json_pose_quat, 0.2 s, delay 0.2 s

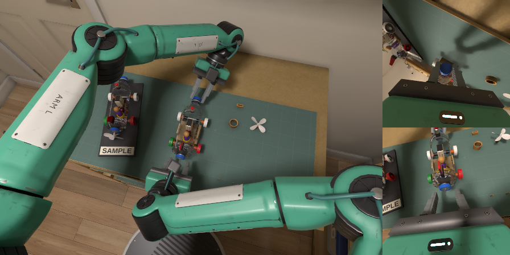R 387 185 73, 66 25 -70, 36 -93 0, 42. L 610 268 69, -72 2 -70, 33 -87 -36, 29. Base. Camera 306 61 700, 29 24 -93, 58 -82 -3
{"right": {"position": [0.387, 0.185, 0.073], "rotation": [0.070, -0.908, -0.168, -0.378], "gripper": 0.042}, "left": {"position": [0.610, 0.268, 0.069], "rotation": [0.109, -0.892, -0.229, 0.374], "gripper": 0.029}, "base": [0.000, 0.000, 0.000]}

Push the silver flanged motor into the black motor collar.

{"right": {"position": [0.384, 0.184, 0.073], "rotation": [0.069, -0.908, -0.168, -0.378]}, "left": {"position": [0.609, 0.268, 0.068], "rotation": [0.109, -0.891, -0.229, 0.376], "gripper": 0.020}}
